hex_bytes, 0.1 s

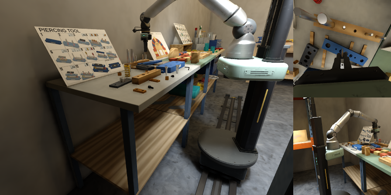R -9 82 1181, -1 100 0, 23 0 97, 9. Base. Camera 1020, -1 38 93, 100 3 0

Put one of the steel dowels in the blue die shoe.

70D7237F1800800800F17800800800
